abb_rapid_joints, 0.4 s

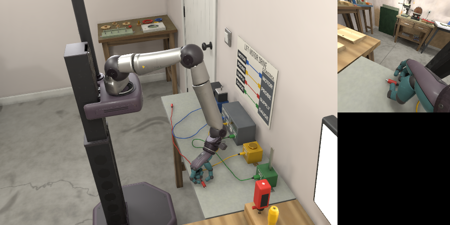R joints 29 77 -7 82 136 -50 9, 345 -373 15, 4 -42 -91, -100 -10 0, 11, tips 17 28 107, 17 66 108, 7 43 74, -10 40 66, -21 39 59. Torso joints 827. Base. Camera 83 -1287 1044, 12 82 -56, 98 -19 -7
MoveAbsJ [28.7,76.8,-7.2,82.5,136.2,-50.0,8.7], vmax, fine, tool0;
g_MoveTo 11.4;
Set_thumb [17.0,28.3,106.8];
Set_index [17.3,66.3,108.0];
Set_middle [6.5,43.3,73.8];
Set_ring [-10.1,39.8,66.0];
Set_little [-21.1,39.3,59.3];
Set_torso [827.2];
Set_base [0.0,0.0,0.0];

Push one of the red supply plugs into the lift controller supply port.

MoveAbsJ [28.5,79.6,-7.1,80.1,136.2,-50.0,9.9], vmax, fine, tool0;
Set_thumb [17.0,28.2,106.8];
Set_index [17.2,65.4,108.1];
Set_middle [6.5,43.3,74.0];
Set_ring [-10.2,39.7,66.0];
Set_little [-21.5,39.3,58.6];
